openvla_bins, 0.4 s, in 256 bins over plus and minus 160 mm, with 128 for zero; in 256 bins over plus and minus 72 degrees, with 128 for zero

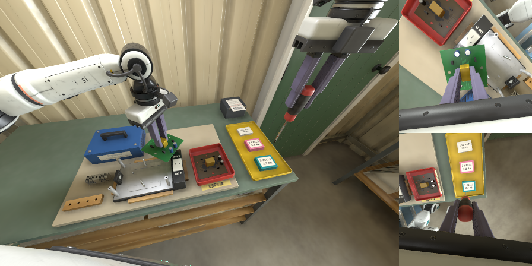R 257 -81 346, 0 71 71, 100 4 -4, 29. L -134 27 471, 0 70 72, -44 64 -63, 21. Base. Head 8 45. Camera 497, 0 -71 -71

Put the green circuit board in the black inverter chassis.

128 128 128 128 128 128 0 85 167 95 127 89 89 0 128 128 128 128 128
